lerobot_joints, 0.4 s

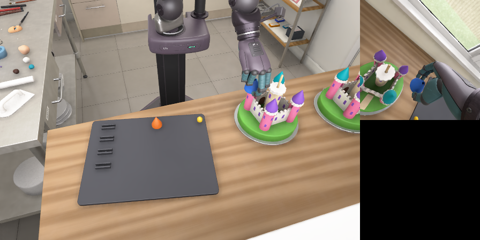R joints -34 24 -18 86 3 35 7, 607 210 194, 0 0 -100, 98 21 0, 38, tips 15 17 124, 24 71 126, 6 71 125, -10 42 57, -22 41 51. Torso joints 657. Camera 1131 -51 678, -65 5 -76, 9 100 -1
{"j1.pos": -34.5, "j2.pos": 24.0, "j3.pos": -17.8, "j4.pos": 85.7, "j5.pos": 3.1, "j6.pos": 34.5, "j7.pos": 6.6, "grip.pos": 40, "thumb_x.pos": 15.0, "thumb_y.pos": 17.4, "thumb_z.pos": 124.4, "index_x.pos": 24.1, "index_y.pos": 70.8, "index_z.pos": 125.6, "middle_x.pos": 6.0, "middle_y.pos": 70.6, "middle_z.pos": 125.1, "ring_x.pos": -9.7, "ring_y.pos": 41.9, "ring_z.pos": 56.7, "little_x.pos": -21.8, "little_y.pos": 41.3, "little_z.pos": 51.1, "t1.pos": 657.4}

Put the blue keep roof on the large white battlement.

{"j1.pos": -45.4, "j2.pos": 25.0, "j3.pos": -20.5, "j4.pos": 77.0, "j5.pos": -3.1, "j6.pos": 43.8, "j7.pos": 19.1, "grip.pos": 25, "thumb_x.pos": 15.9, "thumb_y.pos": 26.7, "thumb_z.pos": 123.3, "index_x.pos": 23.5, "index_y.pos": 65.9, "index_z.pos": 124.6, "middle_x.pos": 6.0, "middle_y.pos": 66.6, "middle_z.pos": 124.0, "ring_x.pos": -9.8, "ring_y.pos": 41.3, "ring_z.pos": 57.3, "little_x.pos": -21.4, "little_y.pos": 41.3, "little_z.pos": 51.0, "t1.pos": 657.4}
